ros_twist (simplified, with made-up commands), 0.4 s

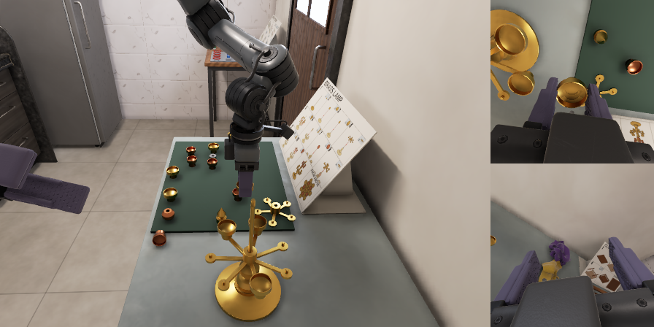R 397 -170 430, 89 42 -17, 38 -48 79, 94. L 369 221 170, 0 0 -100, -57 82 0, 39. Base. Camera 651 -263 597, -42 72 -55, 85 52 3

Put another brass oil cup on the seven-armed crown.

right_twist: {linear: {x: 0.000, y: 0.000, z: 0.000}, angular: {x: 0.00, y: 0.00, z: 0.00}}
right_gripper: {position: 0.094}
left_twist: {linear: {x: 0.210, y: -0.092, z: 0.015}, angular: {x: 0.00, y: 0.01, z: 0.00}}
left_gripper: {position: 0.029}
cmd_vel: {linear: {x: 0.000, y: 0.000}, angular: {z: 0.000}}
